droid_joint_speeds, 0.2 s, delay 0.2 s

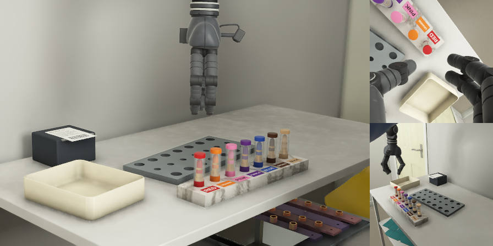R joints 120 10 -106 105 -66 27 68, 647 152 211, -4 9 -100, -50 86 9, 47, tips 0 -36 177, 15 34 178, -15 34 178. Torso joints 570. Camera 67 1276 472, 47 -85 -24, -87 -49 2

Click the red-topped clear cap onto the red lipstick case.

done
